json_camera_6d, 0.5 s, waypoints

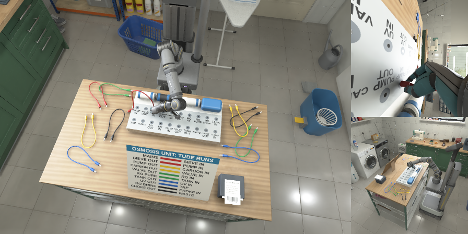R -124 -48 1287, -24 -15 96, -93 30 -19, 0, tips 7 33 103, 13 50 106, 6 38 53. Base. Camera 1191, 2 -45 -89
{"arm": {"position": [-0.124, -0.048, 1.287], "rotation": [0.262, 0.941, 0.213, -0.935, 0.302, -0.187], "gripper": 0.000, "thumb": [0.007, 0.033, 0.103], "index": [0.013, 0.050, 0.106], "middle": [0.006, 0.038, 0.053]}, "base": [0.000, 0.000, 0.000]}

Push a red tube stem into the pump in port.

{"arm": {"position": [-0.122, -0.045, 1.290], "rotation": [0.270, 0.937, 0.221, -0.932, 0.312, -0.184], "gripper": 0.000, "thumb": [0.016, 0.060, 0.089], "index": [0.019, 0.021, 0.090], "middle": [0.006, 0.038, 0.053]}, "base": [0.000, 0.001, 0.000]}
